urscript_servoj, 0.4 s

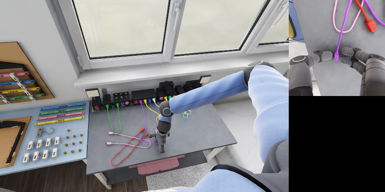R joints 65 47 -114 115 -55 -32 163, 476 -206 12, -1 -1 -100, 98 -20 -1, 24, tips 0 -24 159, 15 23 160, -15 23 160. Torso joints 892. Base. Head -16 49. Camera 131 39 960, 63 -21 -75, -28 -96 4
servoj([1.1316, 0.8210, -1.9815, 2.0085, -0.9684, -0.5520, 2.8367])
rq_move(214)
set_thumb([0.000, -0.024, 0.159])
set_index([0.015, 0.023, 0.160])
set_middle([-0.015, 0.023, 0.160])
set_torso([0.892])
set_base([0.000, 0.000, 0.0000])
set_head([-0.2839, 0.8511])

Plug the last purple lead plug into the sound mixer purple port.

servoj([1.1219, 0.8137, -1.9967, 1.9892, -0.9341, -0.5586, 2.8142])
set_thumb([0.000, -0.024, 0.158])
set_base([0.000, 0.000, -0.0001])
